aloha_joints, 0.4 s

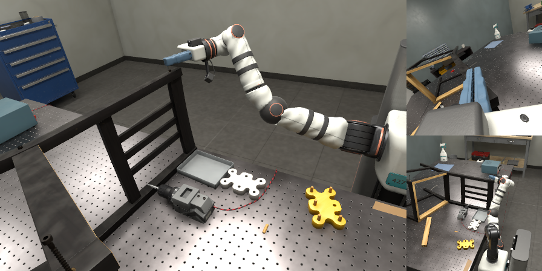R joints 126 64 55 23 -90 -27, 251 -705 360, 86 -50 -3, -50 -85 -15, 3. Torso joints 489. Camera 876 -182 627, -68 -47 -56, -51 86 -10
[2.191, 1.112, 0.957, 0.402, -1.568, -0.474, 0.03, 0.489]

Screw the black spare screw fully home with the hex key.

[2.487, 1.098, 0.700, 0.418, -1.567, -0.680, 0.00, 0.489]
